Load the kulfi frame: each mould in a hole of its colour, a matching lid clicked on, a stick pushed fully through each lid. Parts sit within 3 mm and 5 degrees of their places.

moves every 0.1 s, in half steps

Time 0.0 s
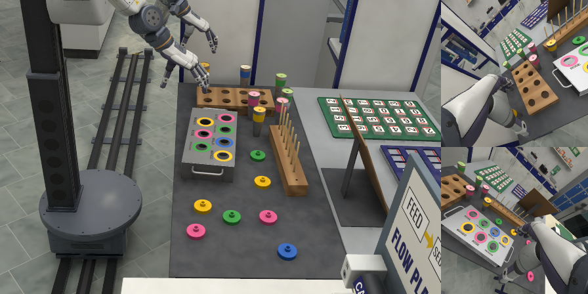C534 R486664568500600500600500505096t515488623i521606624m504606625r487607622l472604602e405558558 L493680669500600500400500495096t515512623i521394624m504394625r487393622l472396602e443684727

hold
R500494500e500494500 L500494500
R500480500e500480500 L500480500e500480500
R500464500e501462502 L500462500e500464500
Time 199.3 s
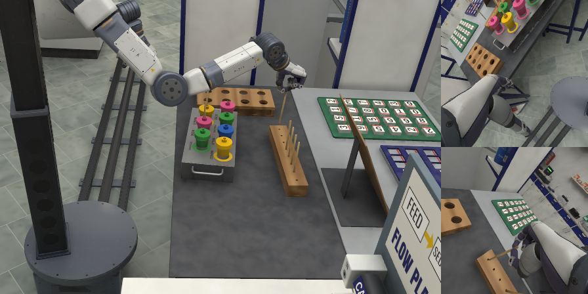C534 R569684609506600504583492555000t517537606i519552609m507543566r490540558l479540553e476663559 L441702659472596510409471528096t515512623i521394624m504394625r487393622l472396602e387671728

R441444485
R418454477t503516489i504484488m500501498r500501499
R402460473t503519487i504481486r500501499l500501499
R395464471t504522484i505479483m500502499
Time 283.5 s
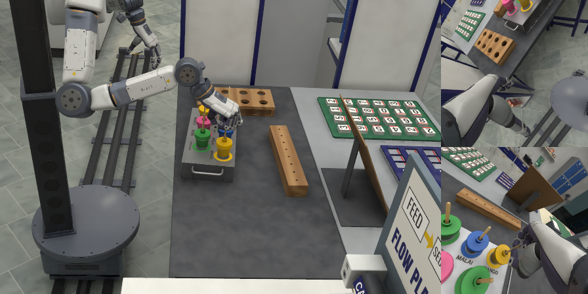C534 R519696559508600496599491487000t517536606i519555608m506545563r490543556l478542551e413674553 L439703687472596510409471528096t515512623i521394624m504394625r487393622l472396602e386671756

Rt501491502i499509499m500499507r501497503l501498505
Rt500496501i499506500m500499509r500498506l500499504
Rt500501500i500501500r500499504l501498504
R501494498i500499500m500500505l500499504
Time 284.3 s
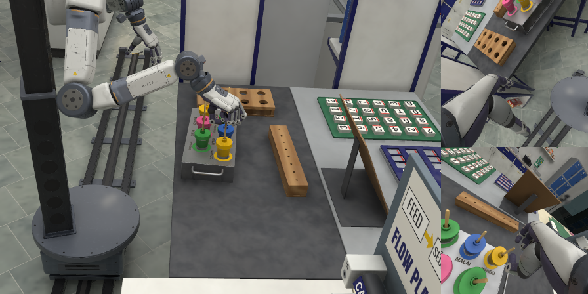C534 R519689559509600496599491487021t516522608i516573610m506543574r490541564l478539559e415673551 L439702687472596510409471528096t515512623i521394624m504394625r487393622l472396602e386671756

R481408512i499512507r500499501
R467414521i500504502
R454424529r500499501
R456442528
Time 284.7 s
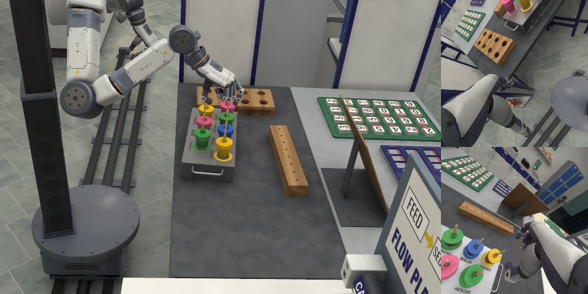C534 R514672563509600496599491487039t515510616i515584616m506543574r490540566l479539559e418670547 L439702687472596510409471528096t515512623i521394624m504394625r487393622l472396602e386671756

R467462521
R481478512
hold
hold
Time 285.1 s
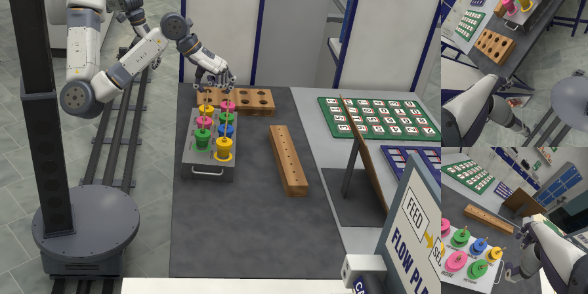C534 R509666566509600496599491487039t515510616i515584616m506543574r490540566l479539559e419670547 L439702687472596510409471528096t515512623i521394624m504394625r487393622l472396602e386671756

hold
hold
hold
hold
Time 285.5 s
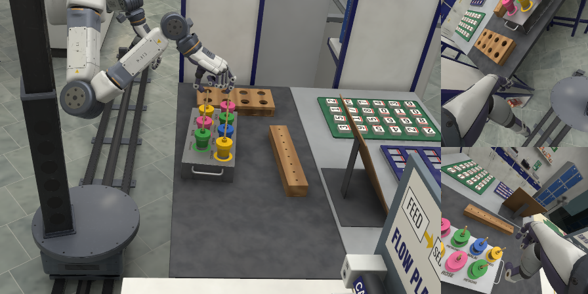C534 R509666566509600496599491487039t515510616i515584616m506543574r490540566l479539559e419670547 L439702687472596510409471528096t515512623i521394624m504394625r487393622l472396602e386671756

hold
hold
hold
hold
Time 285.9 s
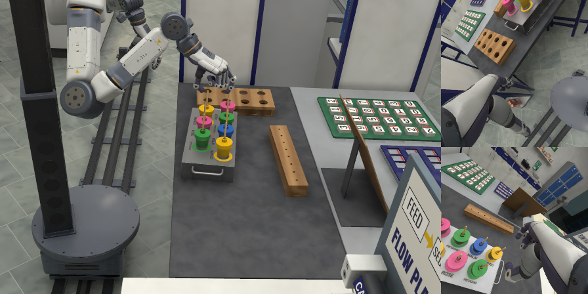C534 R509666566509600496599491487039t515510616i515584616m506543574r490540566l479539559e419670547 L439702687472596510409471528096t515512623i521394624m504394625r487393622l472396602e386671756

done
